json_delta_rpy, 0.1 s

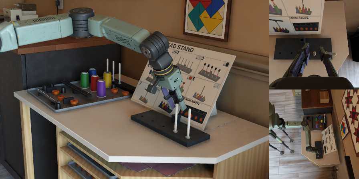R 703 -443 120, 50 -4 -87, -10 -100 -2, 30. Base. Camera -231 -1182 538, 67 68 -30, 72 -69 2

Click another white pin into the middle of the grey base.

{"arm": {"position": {"x": 1.3, "y": 4.5, "z": 23.1}}}
